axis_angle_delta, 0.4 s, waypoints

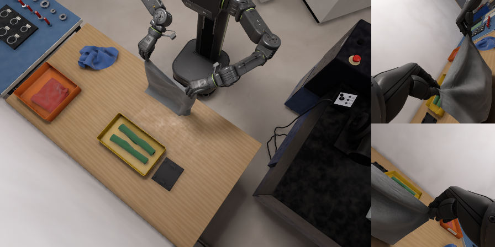R 596 2 1109, 32 -4 -95, 94 -11 32, 0, tips 14 40 104, 19 45 106, 4 38 105, -10 39 102, -23 40 92. L 630 267 1107, 31 -31 -90, -64 63 -44, 0, tips 11 -34 105, 18 -41 105, 4 -42 107, -10 -38 102, -23 -40 92. Base. Camera 1013 501 2095, -24 -16 -96, -55 84 0

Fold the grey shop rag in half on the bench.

right position: -5.1 0.6 -2.8; rotation: 0.18 0.98 -0.01 2.8; thumb: 0.5 3.5 -2.4; index: -0.5 -2.6 -1.4; middle: 0.1 -1.0 -0.7; ring: 0.0 0.0 0.0; little: 0.0 0.0 0.0
left position: -5.2 0.7 -2.8; rotation: 0.68 0.73 -0.06 3.3; thumb: 0.7 -3.8 -2.4; index: -0.3 2.2 -1.2; middle: 0.1 1.4 -0.8; ring: 0.0 -0.1 0.0; little: 0.0 0.0 0.0
base: -0.1 0.1 0.0
